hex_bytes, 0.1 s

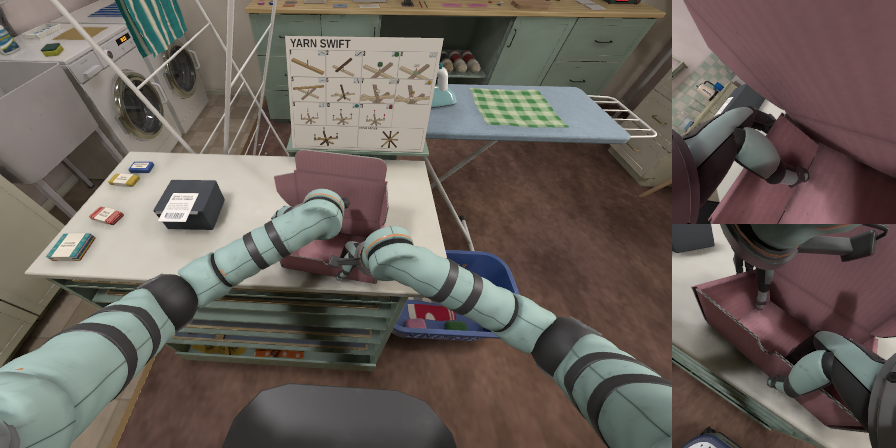R 7 540 294, -39 90 -19, 1 21 98, 0, tips 14 28 104, 16 39 103, 4 38 99. L -107 531 404, -5 99 13, 82 11 -56, 48, tips 13 -7 104, 18 -68 105, 4 -68 105. Base. Camera 552, 0 78 62, 100 0 0

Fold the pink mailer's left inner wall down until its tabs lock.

800800800800800800FFF8008008008008008008008008008008008008097FA80C761800800800800810800800810800800800800
